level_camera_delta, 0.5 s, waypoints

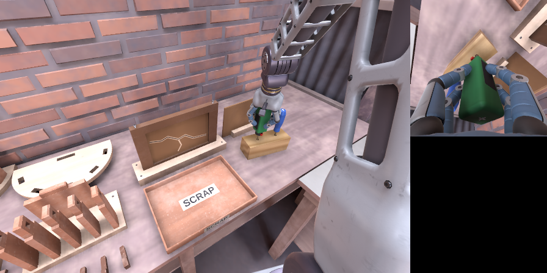R 212 414 563, 7 97 24, -91 -4 41, 23, tips 19 -19 145, 18 20 146, -18 17 146, -18 -17 145. Base. Head -12 41. Camera 581, 0 66 75, 100 0 0

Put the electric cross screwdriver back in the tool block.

R500504500500500500510t500493500i500507500m500508501r500492501 B500500500 E501500
